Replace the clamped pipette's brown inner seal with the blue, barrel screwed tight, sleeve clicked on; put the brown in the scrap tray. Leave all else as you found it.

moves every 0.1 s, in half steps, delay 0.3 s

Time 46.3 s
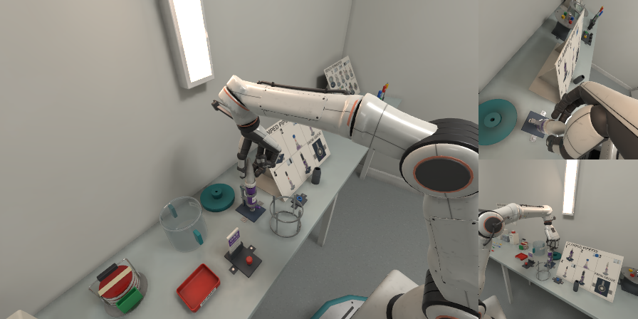C537 R499622393470594482578535552036t521538676i534595678m509595678r486557594l470555584e577557319

R502502492496598500500
R500502494496578500500
R500500494498556500500
R502500496498528500500
hold
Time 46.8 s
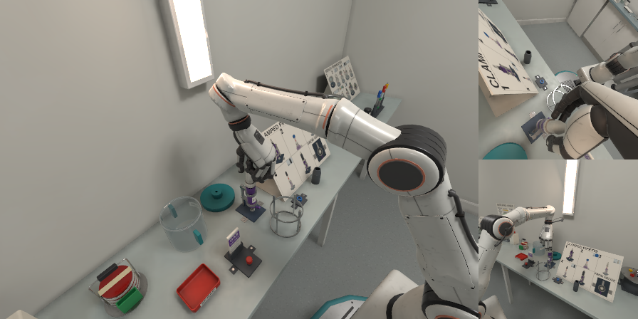C537 R498622392468594515586535463036t521538676i534595678m509595678r486557594l470555584e569563326

hold
Rt500501500m500499500
Rt500506500i500495500m500495500
R502498500500500500500t500504500i500491500
Rt500504500i500496500m500495500
Rt500504500i500501500m500495500
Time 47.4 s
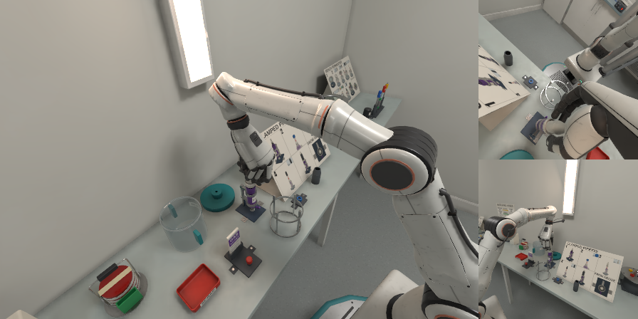C537 R499622392471594519578534448036t521538676i534595678m509595678r486557594l470555584e567565328

Rt500500501m500499500
R502498500t501512496i499492498m500494497r500501499l500500499
Rt503532488i497482495m499484493r500500496l501501497
Rt504535486i497481494m499482491r500500496l501501496
R504496500500484502500t504535486i497482494m499480491r500500496l501501496
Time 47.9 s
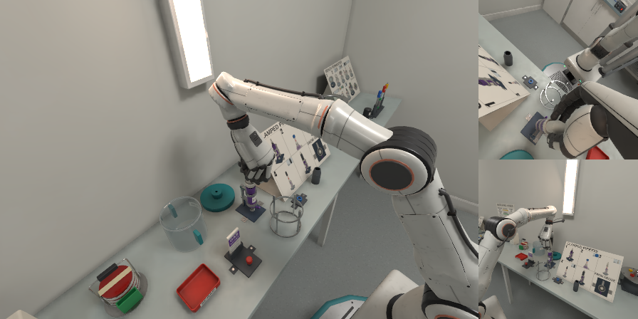C537 R499622392472594519578534447027t521542677i534591678m509590679r486557594l470555584e567565328

R504496502502460502500t505537485i497482494r500500496l501501496
R504494506502434502500t505539484i497481494m499479491r500501496
R504494508502414502500t504533488i497484495m499482493r500501496l500501497
R504494510502400502500t504535486i497482494m499481492r500501496l500501497
R502494510502392504500t504536486r500501496l500501497
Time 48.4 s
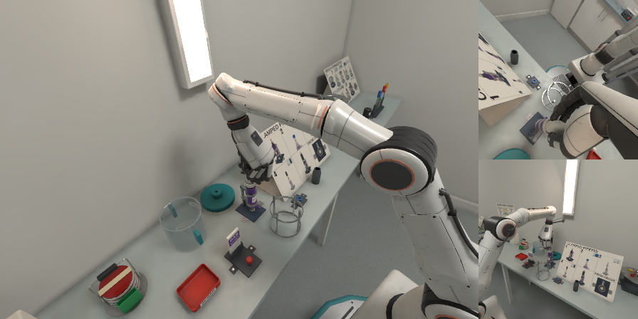C537 R499623392470594514585534459021t521545676i534587677m509589678r486557588l470557579e567564327

R500494510502388504500t504537485r500501496l500501497
R496494508502388504500t504535486i496483494l500501497
R496494506502388506500t504533488i496485495m500483492r499502498
R494494504500390506500t504531489m500484493
R494494502500392506500t504530489i497485495r499502499
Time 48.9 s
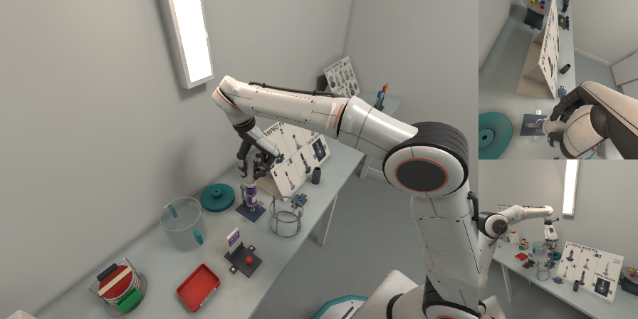C537 R499622392471594483583534544021t521545676i535587677m508588678r486558582l469559574e573559321

R492494502500396506500t504529489i498486495m500485493
R492494498500402506500t504529490
R494494496498408506500
R494494496496410504500t504531489i497486496
R494494494496410504500
